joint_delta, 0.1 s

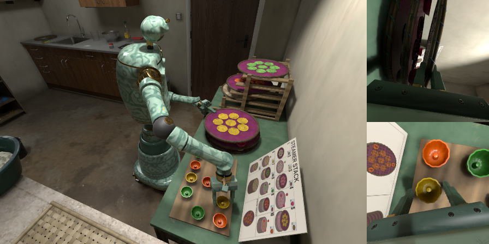R joints 54 77 -77 69 -131 68 -107, 379 -687 43, -1 -36 -93, -100 -2 1, 70. L joints 7 -4 -19 85 105 -46 4, 468 -64 90, 52 -86 2, -2 1 100, 14. Torso joints 326. Base. Camera 193 -1078 837, 4 78 -62, 100 -8 -4

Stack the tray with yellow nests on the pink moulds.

R493493499493502490506500 L529497490445546509452486 B500500500
